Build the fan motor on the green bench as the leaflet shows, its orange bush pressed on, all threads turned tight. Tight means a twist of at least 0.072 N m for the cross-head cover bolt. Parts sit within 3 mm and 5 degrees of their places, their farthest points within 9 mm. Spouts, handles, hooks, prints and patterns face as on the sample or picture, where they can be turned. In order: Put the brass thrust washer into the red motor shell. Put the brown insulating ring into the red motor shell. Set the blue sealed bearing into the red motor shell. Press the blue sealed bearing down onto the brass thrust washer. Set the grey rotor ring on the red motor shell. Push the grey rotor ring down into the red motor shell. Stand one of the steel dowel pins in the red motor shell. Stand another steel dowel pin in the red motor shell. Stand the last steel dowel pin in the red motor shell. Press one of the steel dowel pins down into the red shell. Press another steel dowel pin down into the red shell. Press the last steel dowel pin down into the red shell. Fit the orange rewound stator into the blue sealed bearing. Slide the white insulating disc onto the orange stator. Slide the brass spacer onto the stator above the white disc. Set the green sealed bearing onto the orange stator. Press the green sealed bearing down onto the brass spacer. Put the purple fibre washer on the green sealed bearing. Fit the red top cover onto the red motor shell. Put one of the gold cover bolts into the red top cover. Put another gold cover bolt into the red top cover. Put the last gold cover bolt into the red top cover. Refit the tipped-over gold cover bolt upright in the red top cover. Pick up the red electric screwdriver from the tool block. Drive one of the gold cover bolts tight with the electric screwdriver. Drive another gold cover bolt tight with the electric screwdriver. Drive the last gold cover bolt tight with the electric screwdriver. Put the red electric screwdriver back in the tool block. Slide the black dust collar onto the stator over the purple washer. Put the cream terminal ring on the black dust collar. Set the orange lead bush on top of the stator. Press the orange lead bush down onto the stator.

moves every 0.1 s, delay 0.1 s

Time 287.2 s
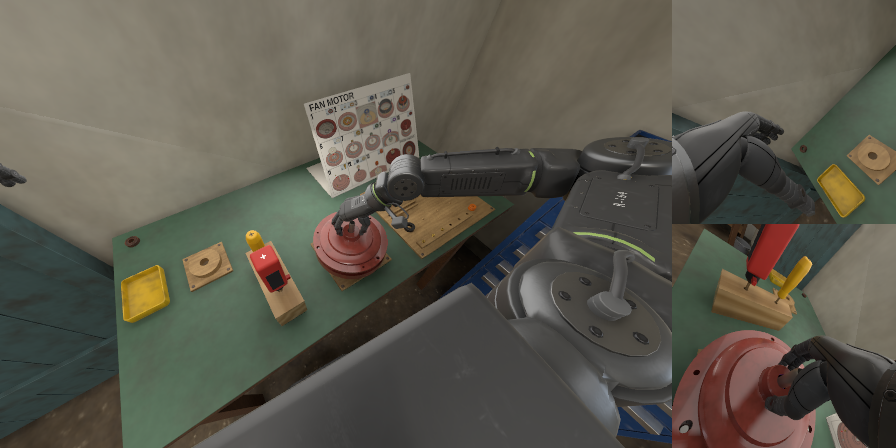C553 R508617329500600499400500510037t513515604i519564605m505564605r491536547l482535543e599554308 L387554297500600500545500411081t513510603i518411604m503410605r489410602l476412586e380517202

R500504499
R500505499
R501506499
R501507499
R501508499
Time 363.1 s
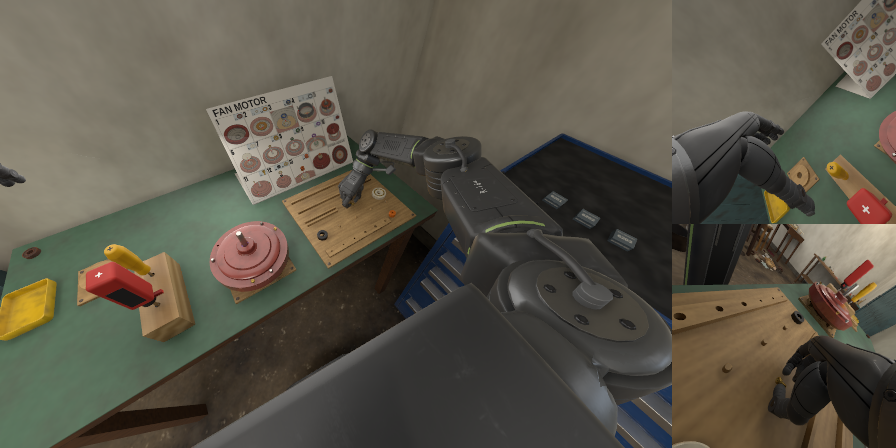C553 R511640373500600500430500429008t515525590i515554592m505537562r492534555l482534548e553568330 L387554297500600500545500411081t513510603i518411604m503410605r489410602l476412586e380517202

Rr500500502l500500501
Rm500500501l500500501
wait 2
R501498499l501499501
R501493499
R500487499
R500481498
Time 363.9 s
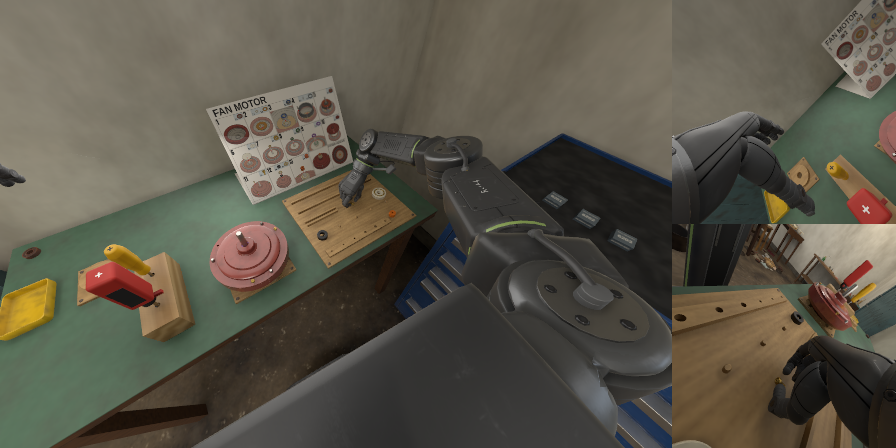C553 R511638373500600500430500429008t515525590i515554592m505537562r492534556l482533550e554567330 L387554297500600500545500411081t513510603i518411604m503410605r489410602l476412586e380517202

R500478498
R501482499
hold
hold
hold
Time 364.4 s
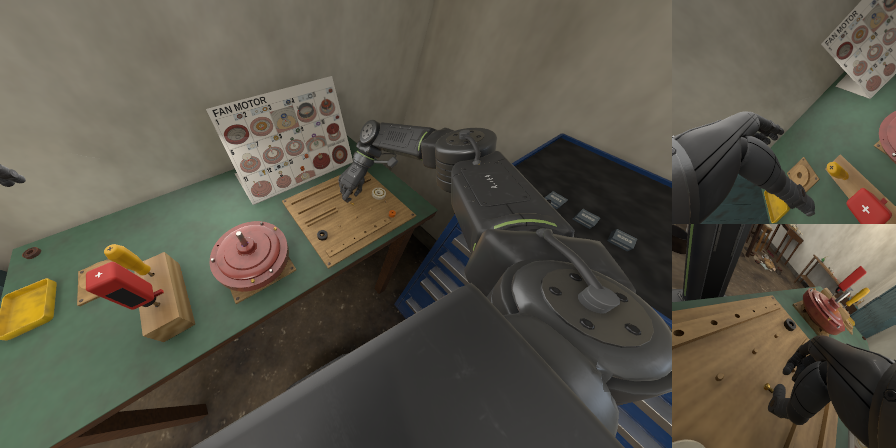C553 R511633373500600500430500429008t515525590i515554592m505537562r492534556l482533550e556563330 L387554297500600500545500411081t513510603i518411604m503410605r489410602l476412586e380517202

hold
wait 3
R501499498500507500500t500499500
R501499498500514500500
R502499498500520500500e521493496
R502499498500522500500
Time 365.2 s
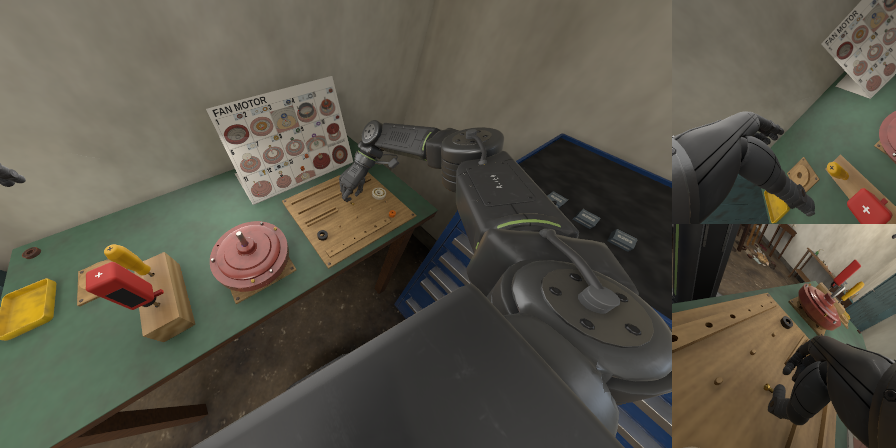C553 R512633373500600500421500438009t515524590i515554592m505537562r492534556l482533550e561563329 L387554297500600500545500411081t513510603i518411604m503410605r489410602l476412586e380517202

R502499498500522500500
R501499498500522500500
R501499498500522500500
R501499498501523501500
R502499498501523501500
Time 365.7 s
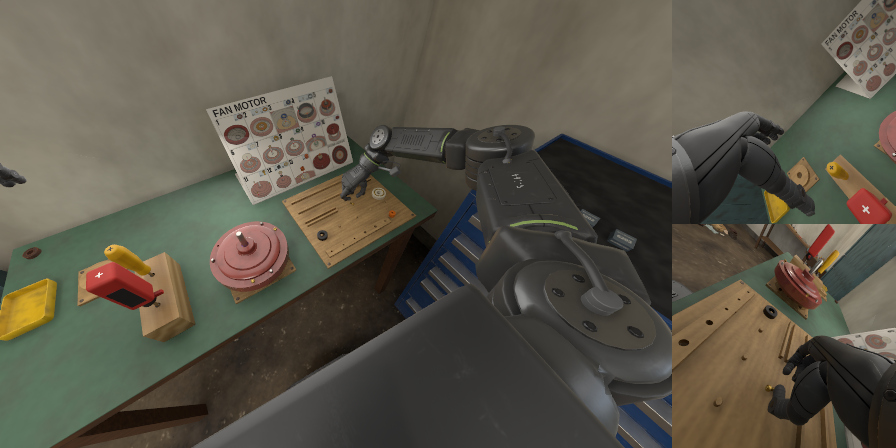C553 R512633373501600500406501466009t515524590i515554592m505537562r492534556l482533550e570560327 L387554297500600500545500411081t513510603i518411604m503410605r489410602l476412586e380517202

R502499498500522501500
R502499498500522500500
R502499499500522500500e514491494
R502499498500522500500
R501499498500522501500
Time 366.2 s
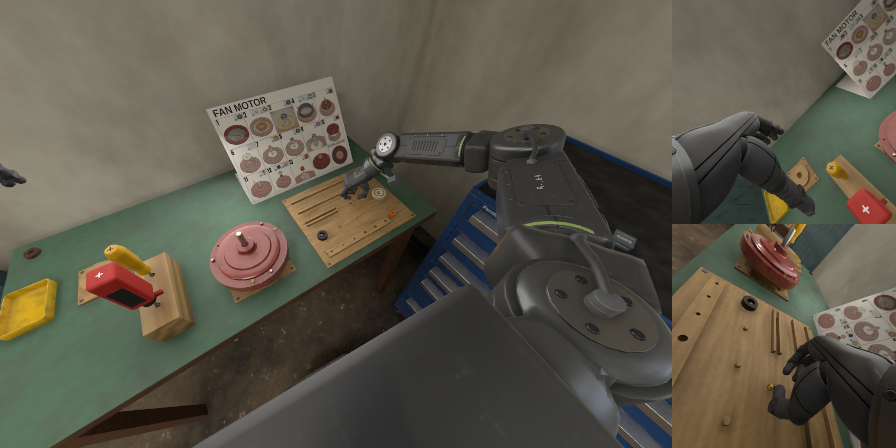C553 R513633373501600500400501498009t515524590i515554592m505537562r492534556l482533550e578557324 L387554297500600500545500411081t513510603i518411604m503410605r489410602l476412586e380517202

R501499498500522501500
R502499499500522500500
R502500499500523500500
R502500498500523500500
R501499498499522501500
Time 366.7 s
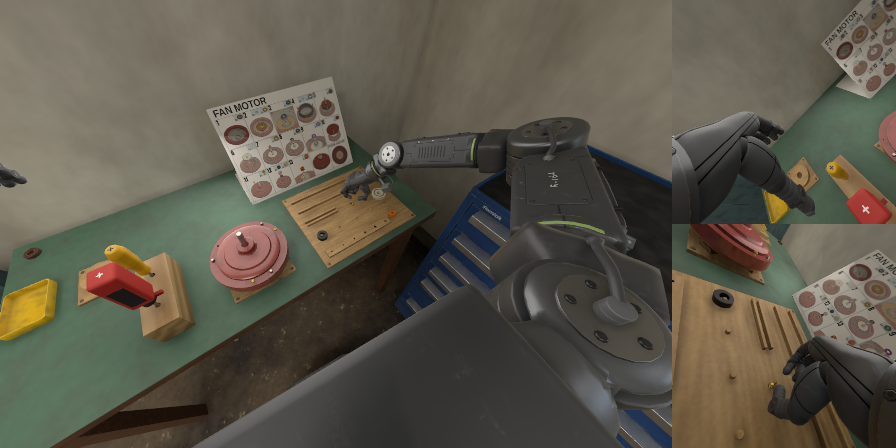C553 R513634373501600500405501530009t515524590i515554592m505537562r492534556l482533550e582554322 L387554297500600500545500411081t513510603i518411604m503410605r489410602l476412586e380517202

R501499498498522502500e505494497
R501499499496522503500
R502500499495522503500e504500497
R502499499495522504500e506502496
R502500499495523504500
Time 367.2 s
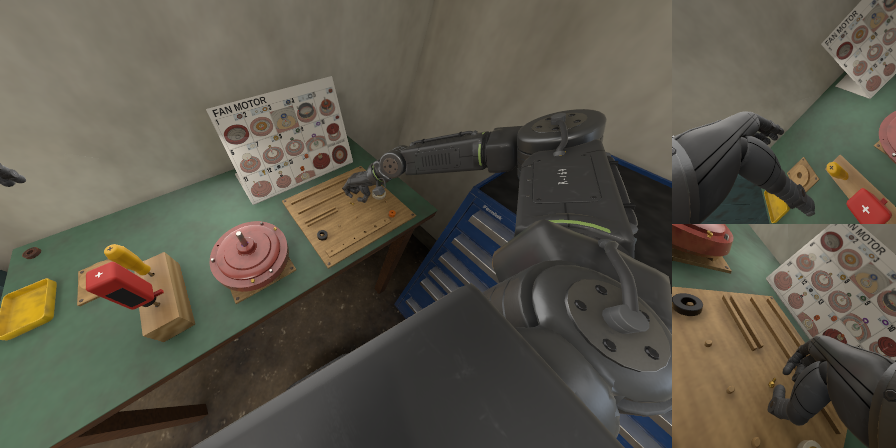C553 R514633372496600495418500558009t515524590i515554592m505537562r492534556l482533550e584552321 L387554297500600500545500411081t513510603i518411604m503410605r489410602l476412586e380517202

R502500499496523504500e506506495
R502500499496523504500
R503500499496523504500
R503500498496523505500
R502500498497523506500
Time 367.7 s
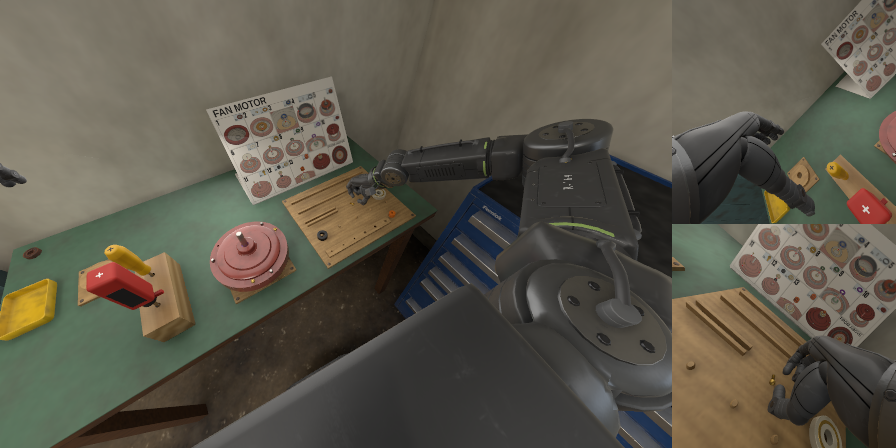C553 R514634372488599491441500581009t515524590i515554592m505537562r492534556l482533550e587554319 L387554297500600500545500411081t513510603i518411604m503410605r489410602l476412586e380517202

R502501498497523506500
R502500499498523506500
R502500499498522506500
R502500499498522506500
R503501498498523506500
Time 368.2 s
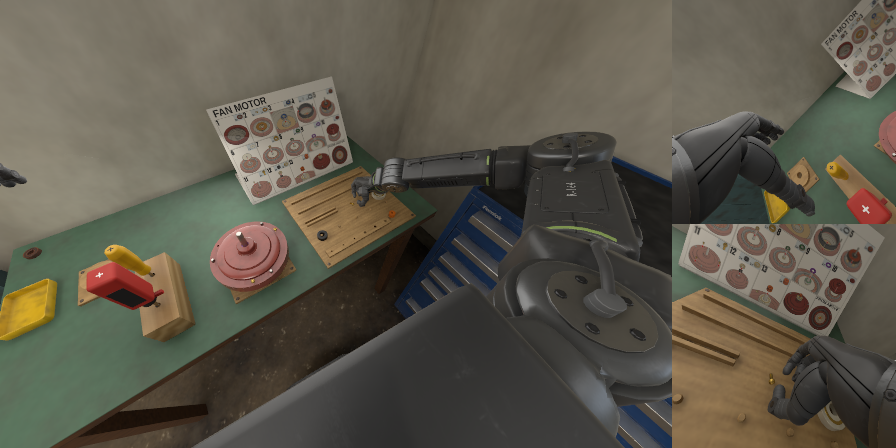C553 R515634372478597493470500595009t515524590i515554592m505537562r492534556l482533550e589558317 L387554297500600500545500411081t513510603i518411604m503410605r489410602l476412586e380517202

R503501498499523506500
R503501498500523506500
R502501498500522507500
R502501497500522507500
R502501497501522506500e497504502
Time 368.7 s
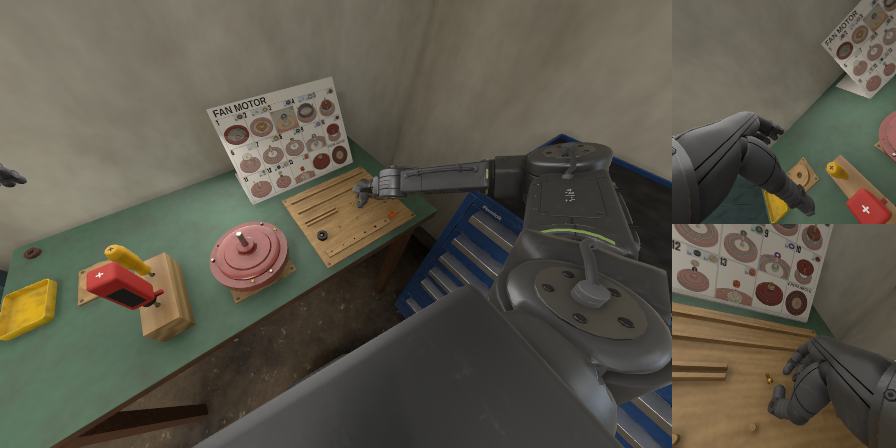C553 R516635371468595501502500600009t515524590i515554592m505537562r492534556l482533550e590561315 L387554297500600500545500411081t513510603i518411604m503410605r489410602l476412586e380517202

R502501497501523506500
R502501498501523506500
R502502498502523506500
R502502497502522506500
R501502497502522506500
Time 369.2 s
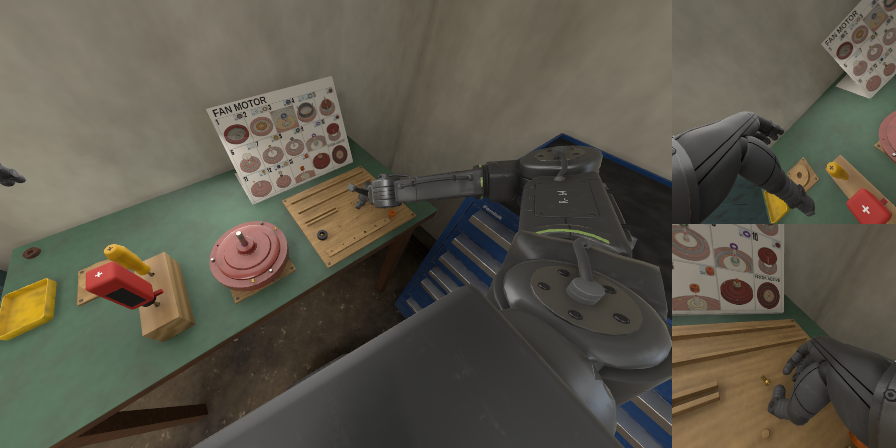C553 R516635371462592514534500594009t515524590i515554592m505537562r492534556l482533550e588563316 L387554297500600500545500411081t513510603i518411604m503410605r489410602l476412586e380517202

R501502497503522506500
R501502497503521505500
R501501497502515504500
hold
hold
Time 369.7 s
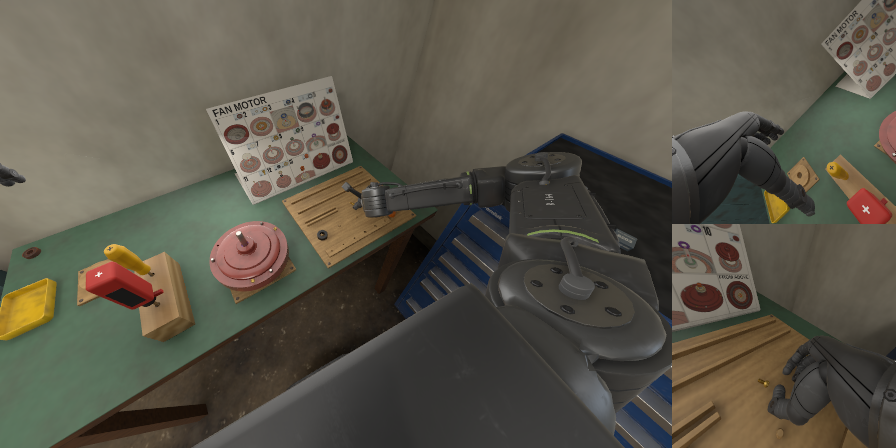C553 R517636371461588526556500583009t515524590i515554592m505537562r492534556l482533550e586567318 L387554297500600500545500411081t513510603i518411604m503410605r489410602l476412586e380517202

R500500499501501500500
hold
hold
hold
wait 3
R496502503500504500500
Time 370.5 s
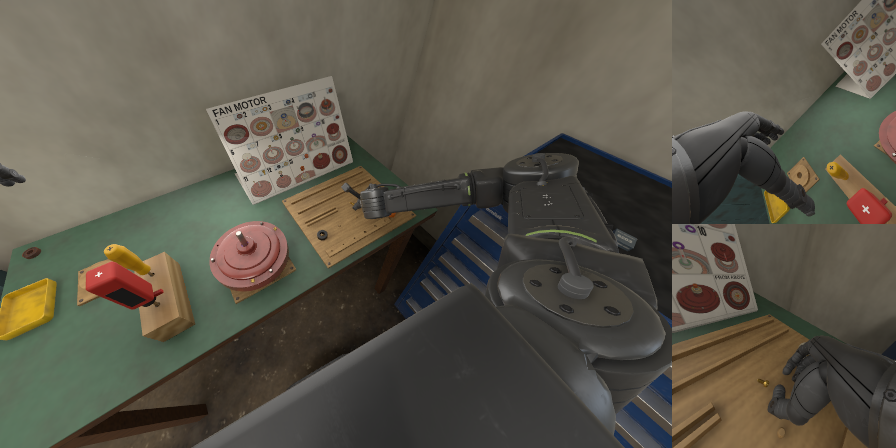C553 R516636371461588527557499582009t515524590i515554592m505537562r492534556l482533550e585567318 L387554297500600500545500411081t513510603i518411604m503410605r489410602l476412586e380517202

R491504506499507500500
R489508506499507500500
R490509505500506500500
R494510502
R498508501
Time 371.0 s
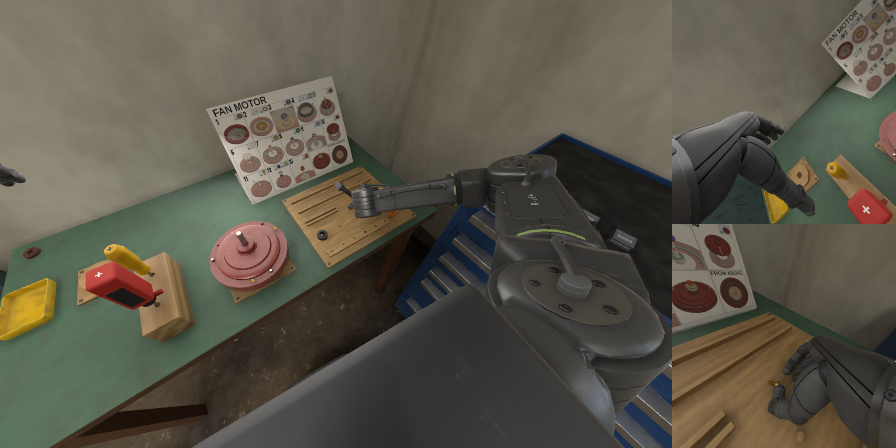C553 R513639373464588530563500577009t515524590i515554592m505537562r492534556l482533550e579570320 L387554297500600500545500411081t513510603i518411604m503410605r489410602l476412586e380517202

R500505499
hold
hold
hold
Rt500503500i501497500
Rt500505500i501494500
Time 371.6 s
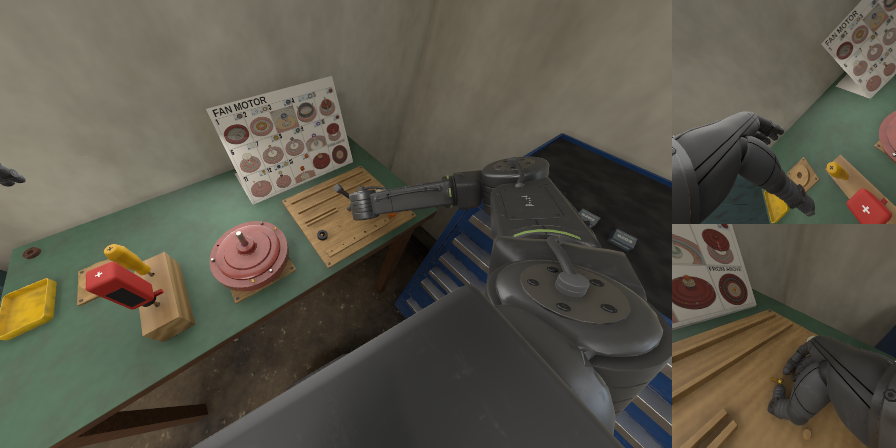C553 R513641373464588530564500577008t515525590i515554592m505537562r492534556l482533550e579571321 L387554297500600500545500411081t513510603i518411604m503410605r489410602l476412586e380517202

R501500500
Ri501494500
Ri501494500
R500499499t500501500
Rt500499500i500499499
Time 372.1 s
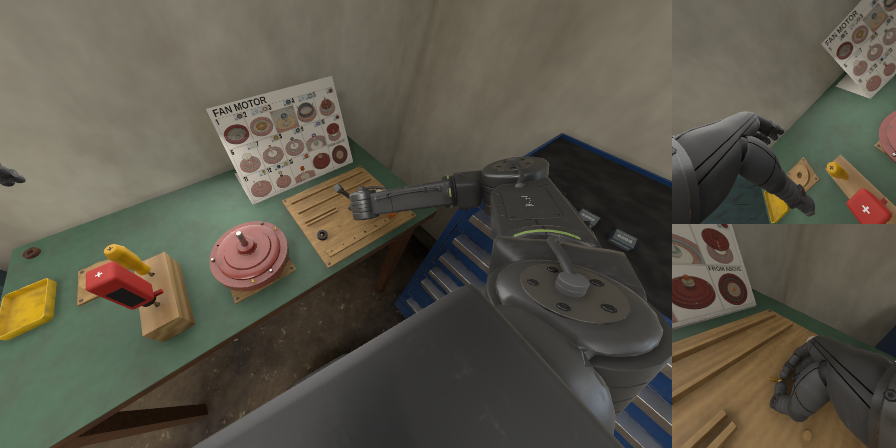C553 R513641373464588530564500577000t515528591i516546593m505537562r492534556l482533550e579571321 L387554297500600500545500411081t513510603i518411604m503410605r489410602l476412586e380517202

Rt500502498i500498497m500500498r500500498l500500499
Ri500499498m500500497l500500498
Rt500503499i500497499r500500497
Rm500500497l500500498
Rr500500498
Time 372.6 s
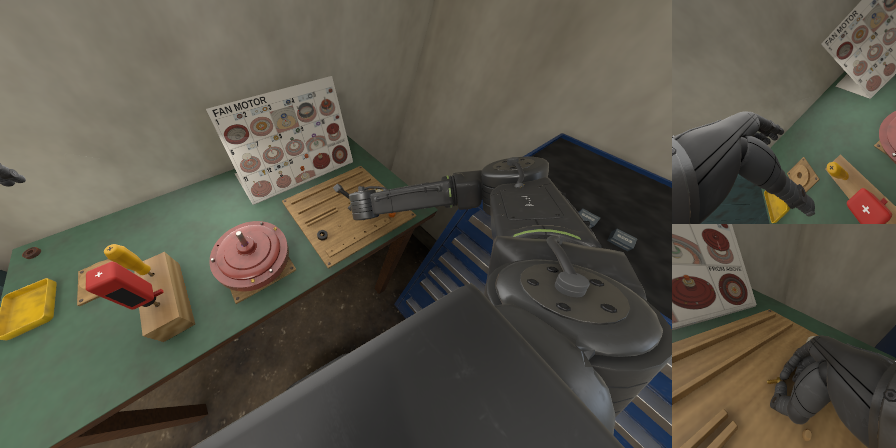C553 R513641373464588530564500577000t514528590i516545592m505537559r492534553l482533548e579571321 L387554297500600500545500411081t513510603i518411604m503410605r489410602l476412586e380517202

Rr500501498l500501499
Ri501497498
hold
R500498499
R500495499
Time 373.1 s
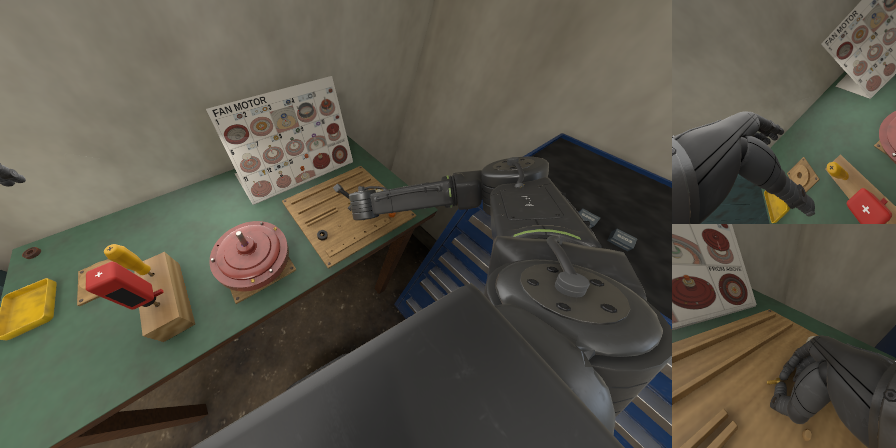C553 R513641373464588530564500577000t514528591i516545592m505537558r492535551l482534546e579571321 L387554297500600500545500411081t513510603i518411604m503410605r489410602l476412586e380517202

R501491500e500493502
R501487500
R501485499
R500485499
R500488499
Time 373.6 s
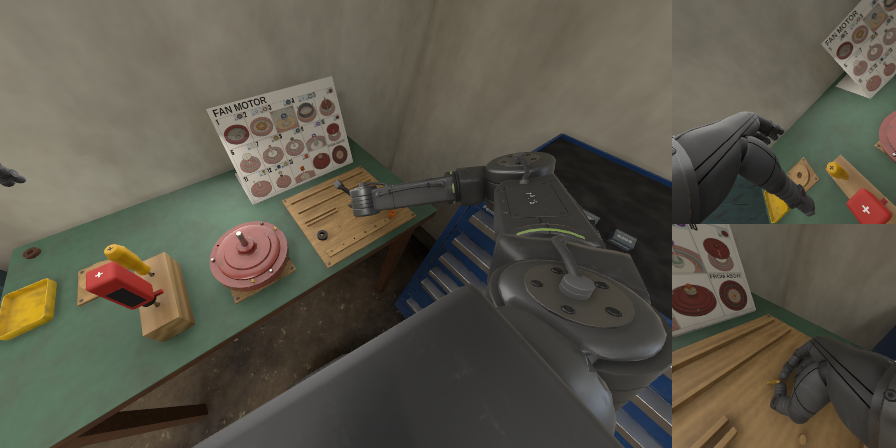C553 R513636373464588530564500577000t514528591i516545592m505537558r492535551l482534546e580568321 L387554297500600500545500411081t513510603i518411604m503410605r489410602l476412586e380517202

hold
hold
hold
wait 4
R500496499501496496500
R500492498503491493500
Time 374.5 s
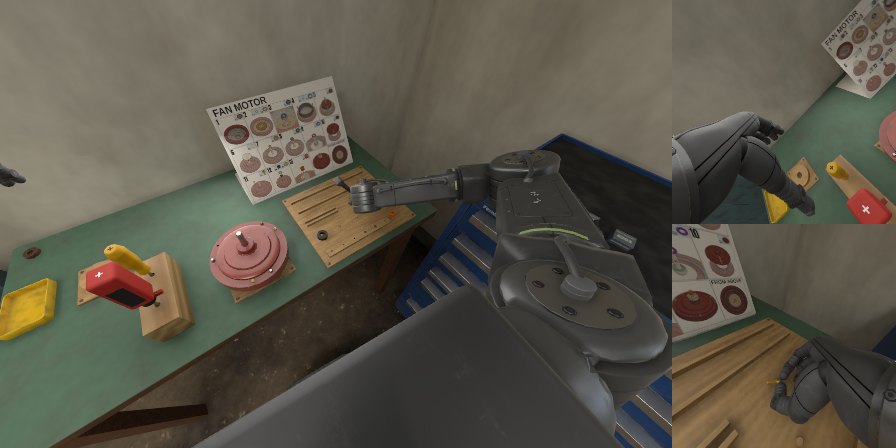C553 R513635373464588530564500577000t514528591i516545592m505537558r492535551l482534546e580567321 L387554297500600500545500411081t513510603i518411604m503410605r489410602l476412586e380517202

R499489496505488490500
R500489494505487489500
R499491492505487489500
R499492491505486489500
R499493490505486490500
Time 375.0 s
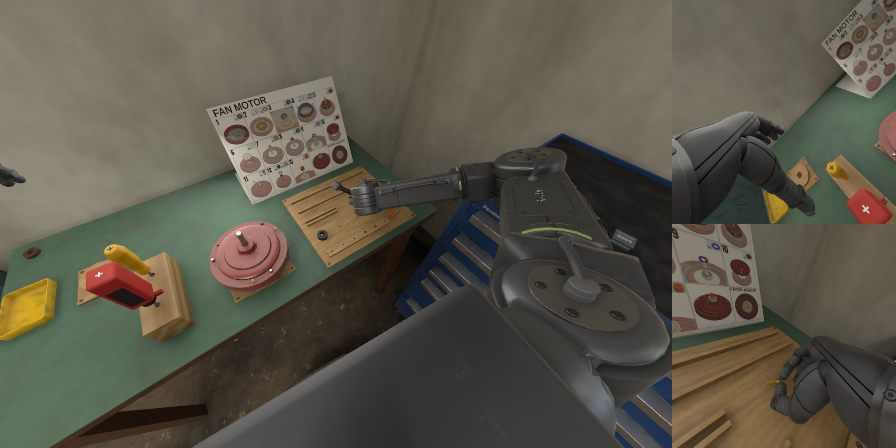C553 R513631372472591530549487586000t514528591i516545592m505537558r492535551l482534546e582566320 L387554297500600500545500411081t513510603i518411604m503410605r489410602l476412586e380517202

R499493489505487490500
R499495488505487489500
R499495488505487489500
R499496488505486489500
R499497488505486489500
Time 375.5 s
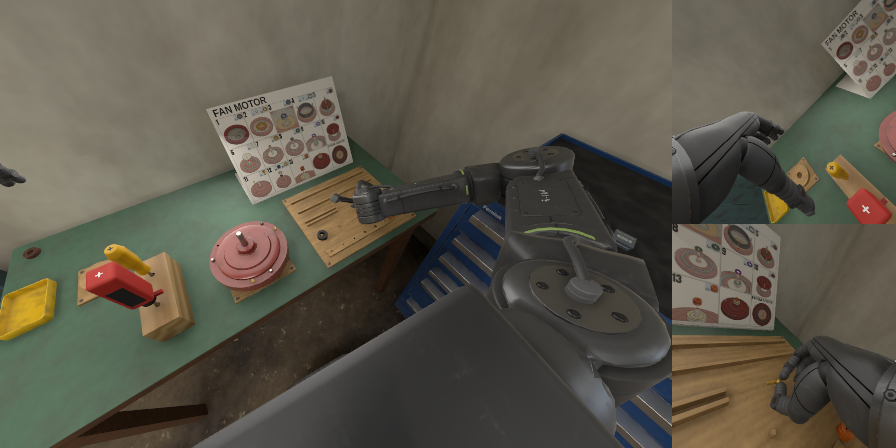C553 R513629367481593532526473593000t514528591i516545592m505537558r492535551l482534546e584565319 L387554297500600500545500411081t513510603i518411604m503410605r489410602l476412586e380517202

R499498487505486489500e503496499
R499498487505487490500e502495500
R499498487505487490500
R500498487505487489500
R500498487505486489500
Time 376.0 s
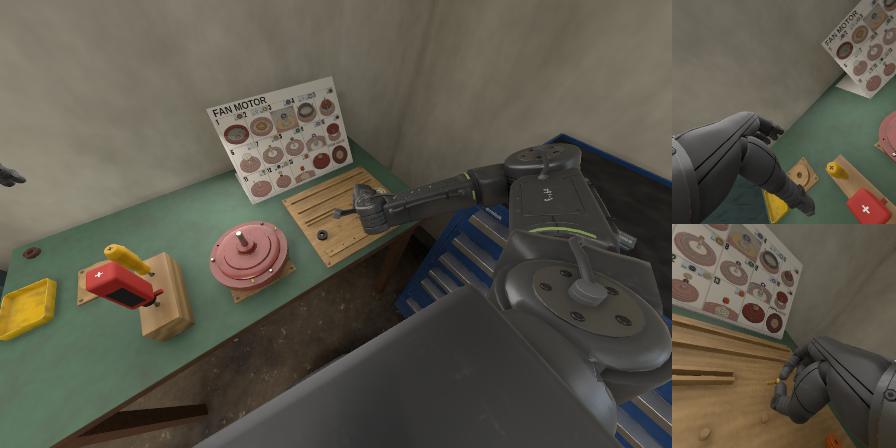C553 R512628362489593536503464593000t514528591i516545592m505537558r492535551l482534546e585563319 L387554297500600500545500411081t513510603i518411604m503410605r489410602l476412586e380517202

R499499487505486489500
R499499487505486489500
R499499487505487489500
R499500487505487489500
R499500487505487490500
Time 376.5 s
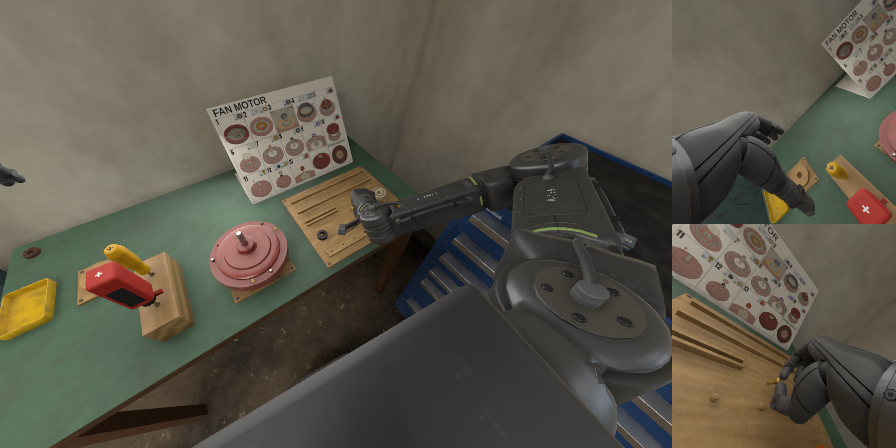C553 R512627358495591541481459589000t514528591i516545592m505537558r492535551l482534546e587563317 L387554297500600500545500411081t513510603i518411604m503410605r489410602l476412586e380517202

R499500487505486490500
R500500488505486489500
R500500488505487489500
R500500487505487489500
R500501487505487489500
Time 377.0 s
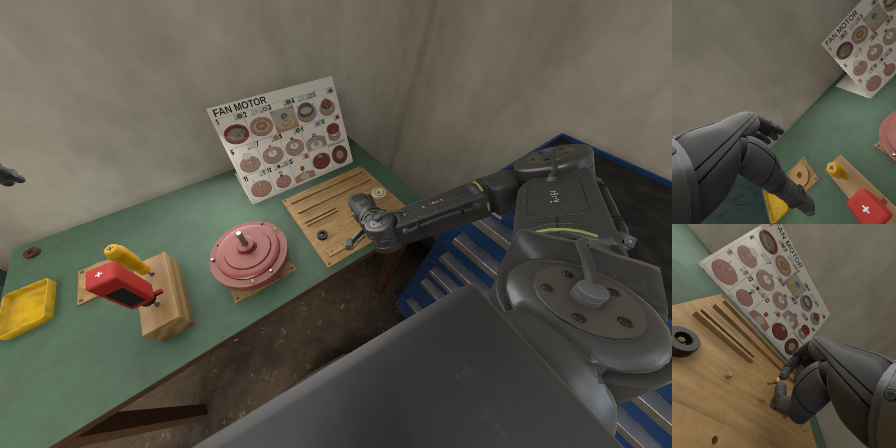C553 R512628353501588547458458580000t514528591i516545592m505537558r492535551l482534546e589563316 L387554297500600500545500411081t513510603i518411604m503410605r489410602l476412586e380517203

R499501487505486489500
R499501487505486490500
R500502487505486490500e502496499
R500502487505487489500t502504498i500497499e501498499
R500502487505487489500e502499498
